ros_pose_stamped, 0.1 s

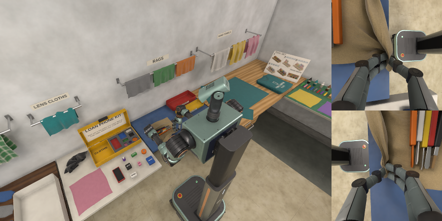R 489 -102 807, -10 33 -94, 100 2 -10, 0, tips 0 -9 147, 12 5 147, -12 8 148. L 452 99 805, -17 -35 -92, -98 7 16, 0, tips 0 11 146, 12 -4 147, -12 -5 148. Base. Camera -324 583 2072, 59 -42 -69, -60 -80 -3
right_pose: {position: {x: 0.4893, y: -0.1020, z: 0.8071}, orientation: {x: -0.695, y: -0.698, z: -0.082, w: 0.152}}
right_gripper: {position: 0.0000}
right_thumb: {thumb_x: 0.0000, thumb_y: -0.0094, thumb_z: 0.1465}
right_index: {index_x: 0.0115, index_y: 0.0051, index_z: 0.1469}
right_middle: {middle_x: -0.0115, middle_y: 0.0076, middle_z: 0.1482}
left_pose: {position: {x: 0.4518, y: 0.0986, z: 0.8049}, orientation: {x: 0.677, y: -0.708, z: 0.068, w: 0.187}}
left_gripper: {position: 0.0000}
left_thumb: {thumb_x: 0.0000, thumb_y: 0.0109, thumb_z: 0.1461}
left_index: {index_x: 0.0115, index_y: -0.0041, index_z: 0.1471}
left_middle: {middle_x: -0.0115, middle_y: -0.0053, middle_z: 0.1476}
base: {forward: 0.0000, left: 0.0000, turn_left: 0.000}

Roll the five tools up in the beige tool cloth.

right_pose: {position: {x: 0.4892, y: -0.1019, z: 0.8070}, orientation: {x: -0.695, y: -0.698, z: -0.082, w: 0.152}}
right_gripper: {position: 0.0184}
right_thumb: {thumb_x: 0.0000, thumb_y: -0.0234, thumb_z: 0.1455}
right_index: {index_x: 0.0115, index_y: 0.0231, index_z: 0.1469}
right_middle: {middle_x: -0.0115, middle_y: 0.0226, middle_z: 0.1472}
left_pose: {position: {x: 0.4518, y: 0.0987, z: 0.8050}, orientation: {x: 0.677, y: -0.709, z: 0.068, w: 0.187}}
left_gripper: {position: 0.0183}
left_thumb: {thumb_x: 0.0000, thumb_y: 0.0239, thumb_z: 0.1451}
left_index: {index_x: 0.0115, index_y: -0.0211, index_z: 0.1461}
left_middle: {middle_x: -0.0115, middle_y: -0.0223, middle_z: 0.1466}
